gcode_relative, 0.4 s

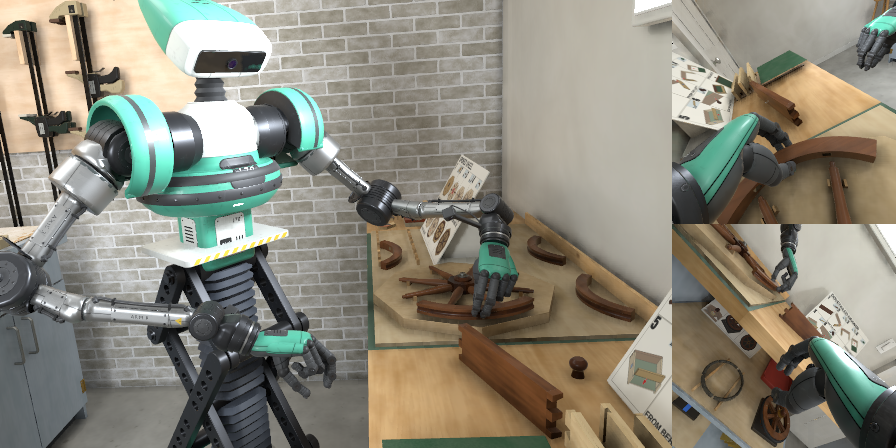R 369 -102 854, 36 20 -91, 58 71 39, 26, tips 15 26 124, 24 67 125, 6 67 125, -10 40 66, -21 39 60. L 506 236 910, -13 -24 -96, -61 78 -11, 18, tips 15 -30 125, 24 -63 125, 6 -63 125, -10 -43 56, -22 -41 51. Base. Camera 986 -684 1344, -66 71 -23, 74 67 -7

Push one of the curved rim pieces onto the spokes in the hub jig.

T1 G91 G1 X0.0 Y0.0 Z0.0 A0.0 B0.0 C0.0 S26.1
T2 G91 G1 X-4.5 Y5.8 Z-6.7 A0.0 B0.0 C0.0 S3.0
